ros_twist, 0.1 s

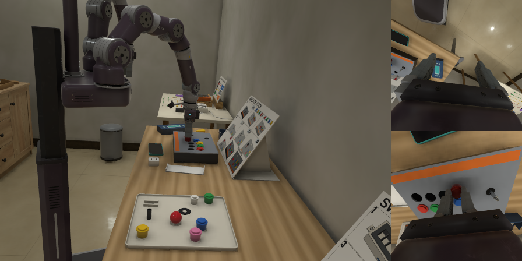R 435 -34 944, 0 0 -100, 33 94 0, 23. L 235 373 1169, 0 0 -100, 0 100 0, 94. Base. Camera -138 -1321 1380, 41 87 -28, 91 -41 7

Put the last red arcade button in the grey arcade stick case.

right_twist: {linear: {x: 0.003, y: -0.001, z: -0.070}, angular: {x: 0.00, y: 0.00, z: 0.00}}
right_gripper: {position: 0.000}
left_twist: {linear: {x: 0.000, y: 0.000, z: 0.000}, angular: {x: 0.00, y: 0.00, z: 0.00}}
left_gripper: {position: 0.094}
cmd_vel: {linear: {x: 0.000, y: 0.000}, angular: {z: 0.00}}
